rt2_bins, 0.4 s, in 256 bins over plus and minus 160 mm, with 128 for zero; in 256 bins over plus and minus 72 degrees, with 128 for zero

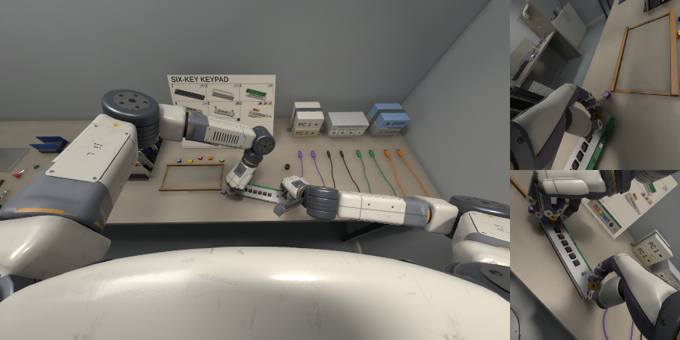R 368 -118 38, 0 1 -100, 96 29 0, 12, tips 14 33 124, 24 59 125, 6 60 125, -11 43 56, -22 42 51. L 412 66 38, 0 -1 -100, 68 -74 1, 11, tips 16 -33 124, 24 -60 125, 6 -60 125, -11 -42 56, -22 -41 51. Base. Head 0 58. Camera 119 0 628, 53 0 -85, 0 -100 0

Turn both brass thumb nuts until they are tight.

0 128 127 128 128 128 111 255 128 128 128 128 128 128 128 128 128 128 128 128 128 128 128 128 128 128 128 128 110 255 128 128 128 128 128 128 128 128 128 128 128 128 128 128 128 128 128 128 128 128
